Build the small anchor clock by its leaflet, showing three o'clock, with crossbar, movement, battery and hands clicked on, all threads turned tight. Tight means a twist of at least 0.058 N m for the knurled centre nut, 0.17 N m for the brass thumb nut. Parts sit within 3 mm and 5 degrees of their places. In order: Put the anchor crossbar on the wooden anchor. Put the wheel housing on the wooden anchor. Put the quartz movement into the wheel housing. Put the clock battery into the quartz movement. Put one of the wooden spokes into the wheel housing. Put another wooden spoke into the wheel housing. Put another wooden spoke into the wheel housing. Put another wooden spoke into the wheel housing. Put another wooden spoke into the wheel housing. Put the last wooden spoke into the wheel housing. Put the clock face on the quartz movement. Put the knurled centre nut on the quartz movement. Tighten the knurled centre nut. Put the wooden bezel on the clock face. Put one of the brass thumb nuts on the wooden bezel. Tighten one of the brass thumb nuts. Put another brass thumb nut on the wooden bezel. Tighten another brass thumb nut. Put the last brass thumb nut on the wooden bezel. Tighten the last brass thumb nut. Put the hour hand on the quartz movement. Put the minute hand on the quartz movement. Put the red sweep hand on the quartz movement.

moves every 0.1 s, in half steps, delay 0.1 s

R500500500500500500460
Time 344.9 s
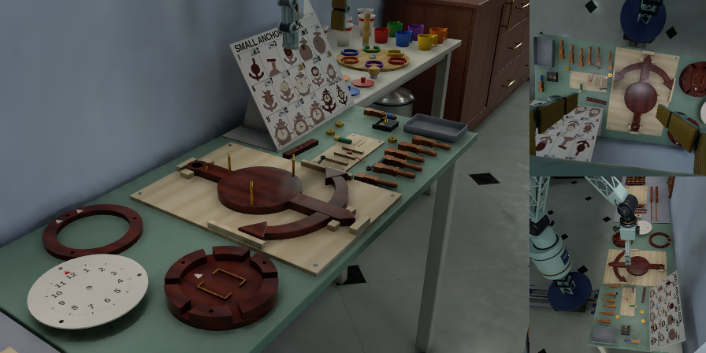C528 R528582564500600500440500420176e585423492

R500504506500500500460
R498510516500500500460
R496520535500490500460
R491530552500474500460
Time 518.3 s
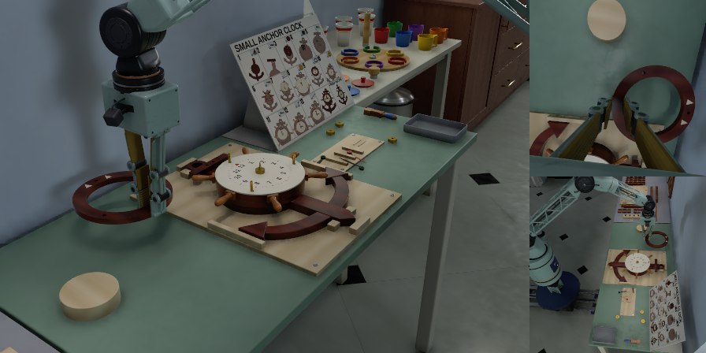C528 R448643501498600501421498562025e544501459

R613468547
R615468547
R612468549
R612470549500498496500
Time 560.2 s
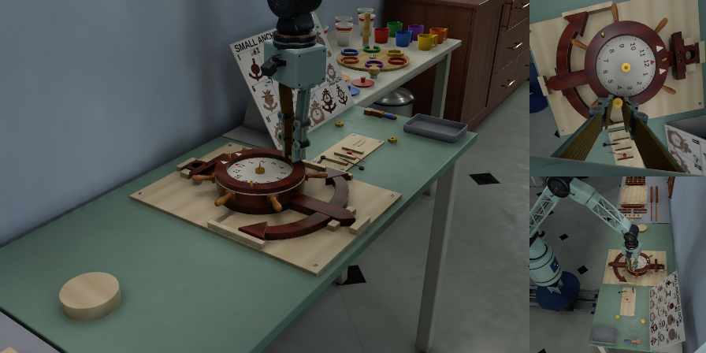C528 R517641552500600500451500587022e582482488

R500500500500578500500
R498500499500578500500
R498500499500578500500
R500500500500578500500
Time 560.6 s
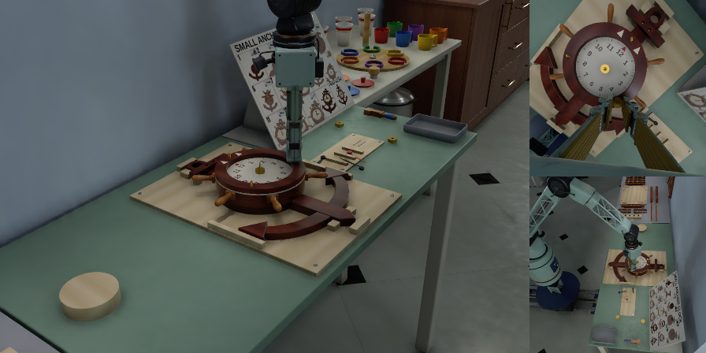C528 R517641552500600500509500600022e582482488

R500500500500576500500
R500500500500552500500
hold
hold
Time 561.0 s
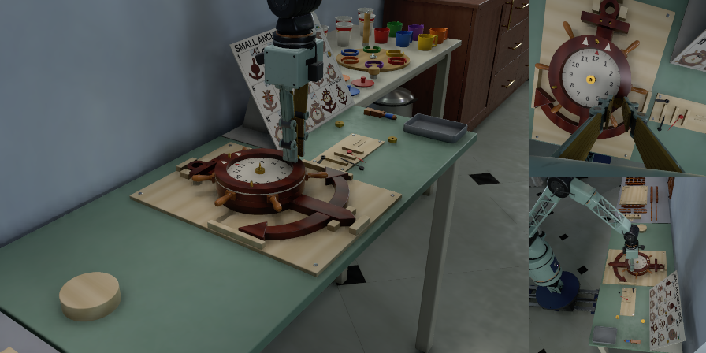C528 R517641552500600500552500585022e582482488

R500500500500500500510
R500500500500500500509
hold
hold
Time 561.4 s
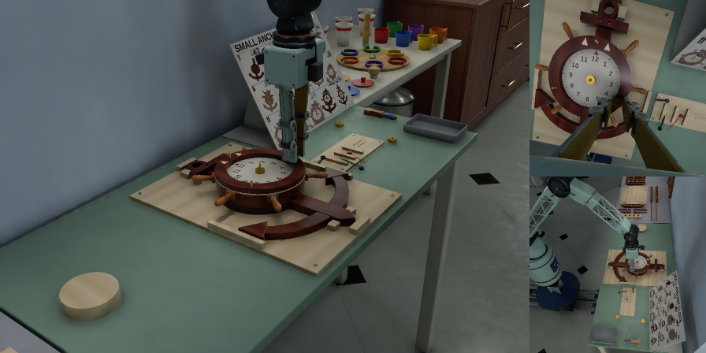C528 R517641552500600500552500585031e582482488

R500500500500498500500
R500500500500474500500
R500500500500442500500
R500498500500424500500
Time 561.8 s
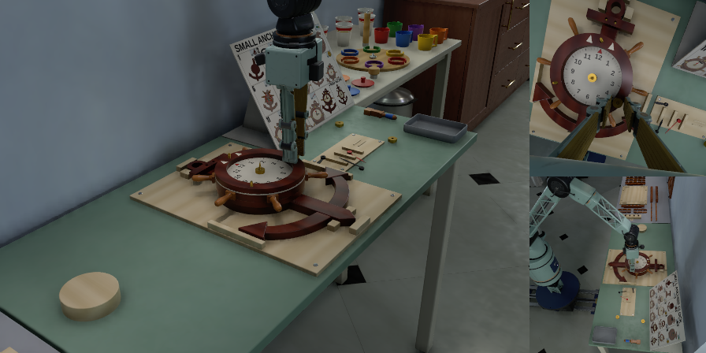C528 R517641552500600500540500592031e582482488

R500498500500420500500
R500500500500420500500
R500502500500422500500
R500500500500422500500
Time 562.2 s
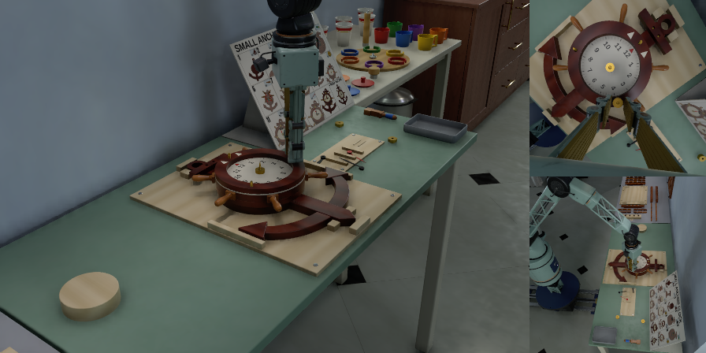C528 R517641552500600500480500598031e582482488

R500500500500422500500
R500500500500422500500
R500500500500422500500
R500498500500422500500
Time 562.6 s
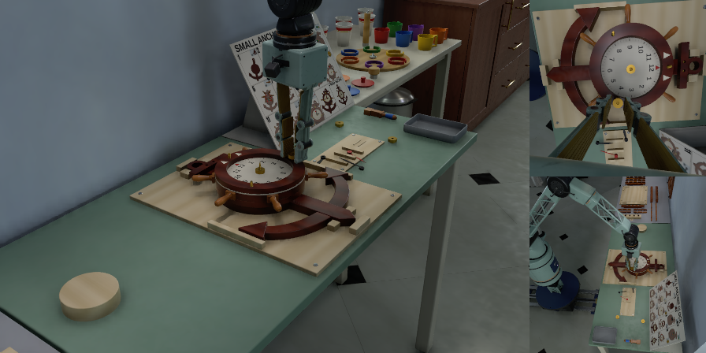C528 R517641552500600501428500570031e582482488

R500500500500422500500
R500500500498420499500
R500500500498422499500
R500500500500422500500
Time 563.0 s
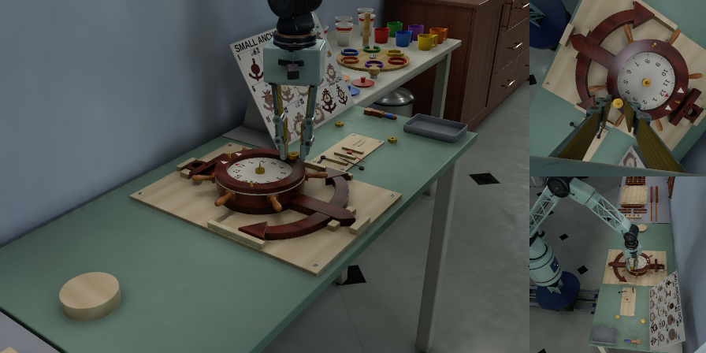C528 R517641552500600500401500516031e582482488

R500500500500422500500
R500500500500422500500
R500500500500422500500
R500500500500422500500
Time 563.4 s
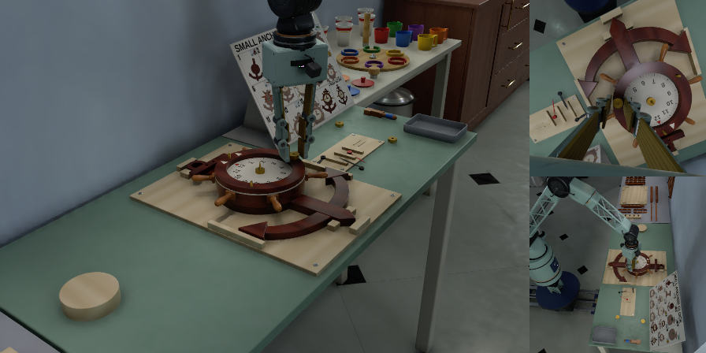C528 R517641552500600500410500457031e582482488

R500500500500422500500
R500500500500422500500
R500500500500422500500
R500500500500422500500
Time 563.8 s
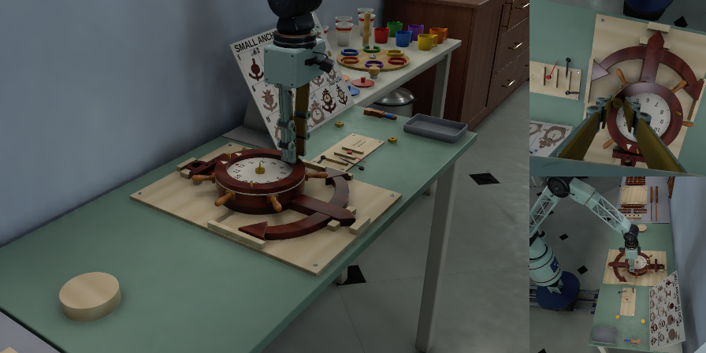C528 R517641552500600500450500414031e582482488

R500500500500422500500
R500500500500422500500
R500500500500422500500
R500500500500420500500
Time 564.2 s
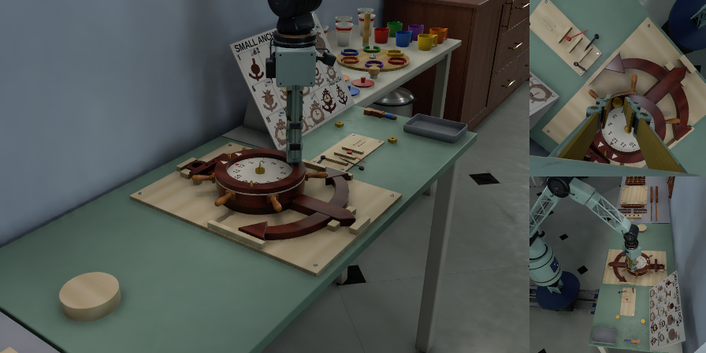C528 R517641552500600500507500400031e582482488

R500500500500420500500
R500500500500422500500
R500500500500422500500
R500500500500422500500
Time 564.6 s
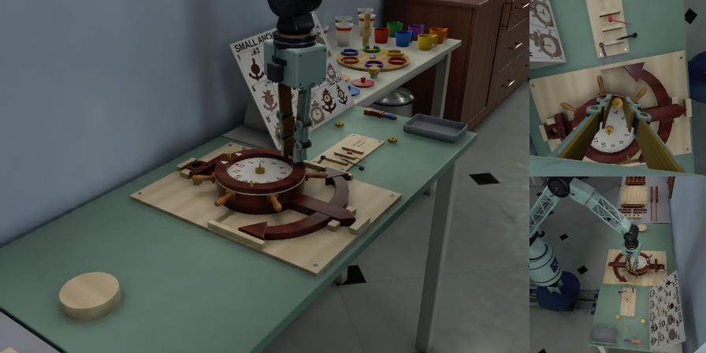C528 R517641552500600500563500422031e582482488

R500500500500422500500
R500500500500422500500
R500500500500422500500
R500500500500422500500
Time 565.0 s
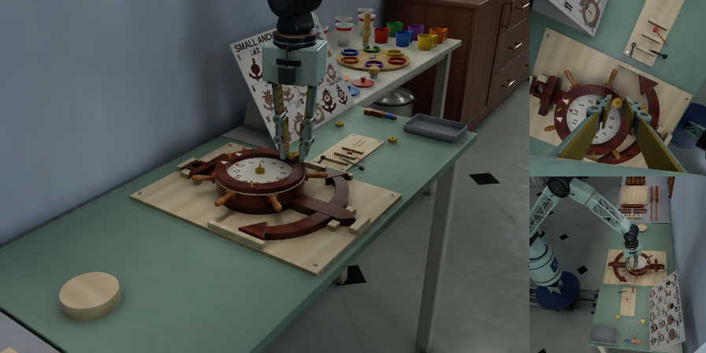C528 R517641552500600500596500472031e582482488

R500500500500422500500
R500500500500436500484
R500500500500468500500
hold
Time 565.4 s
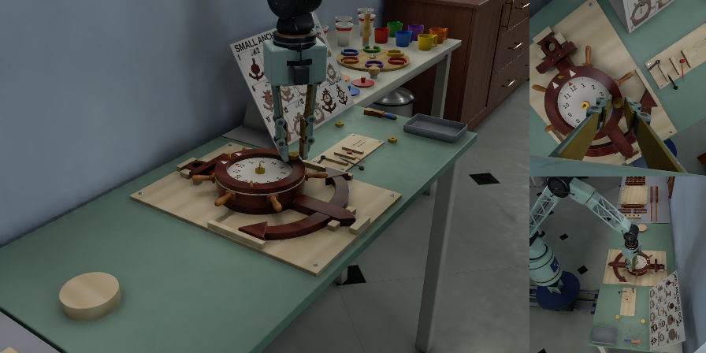C528 R517641552500600500597500523027e582482488

hold
hold
hold
R500500500500516500490
R500502500500548500500
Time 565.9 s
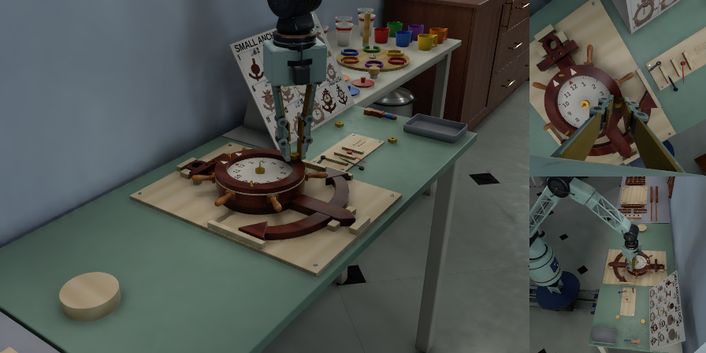C528 R517641552500600500597500523022e582482488

R500502500500572500500
R500502500500580500500
R500502500500580500500
R500502500500580500500
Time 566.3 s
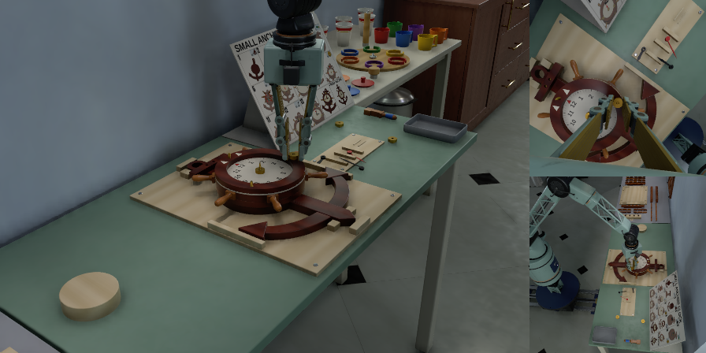C528 R517641552500600500597500476022e582482488

R500502500500580500500
R500502500500580500500
R500502500500580500500
R500502500500580500500
